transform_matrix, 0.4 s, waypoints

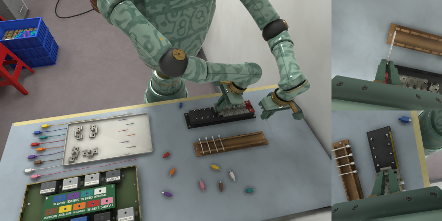R 390 76 85, -7 -28 -96, -96 27 -1, 11. L 521 224 89, 0 0 -100, -27 -96 0, 8. Base. Camera 699 -335 769, -48 23 -84, 43 90 0
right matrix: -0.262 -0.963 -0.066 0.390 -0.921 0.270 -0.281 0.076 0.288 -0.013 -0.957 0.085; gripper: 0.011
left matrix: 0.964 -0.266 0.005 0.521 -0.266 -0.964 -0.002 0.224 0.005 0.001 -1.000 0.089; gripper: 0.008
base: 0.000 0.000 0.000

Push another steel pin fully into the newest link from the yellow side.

right matrix: -0.262 -0.963 -0.062 0.392 -0.922 0.269 -0.278 0.076 0.284 -0.016 -0.959 0.082; gripper: 0.000
left matrix: 0.964 -0.266 0.006 0.521 -0.266 -0.964 -0.001 0.224 0.006 -0.001 -1.000 0.089; gripper: 0.000
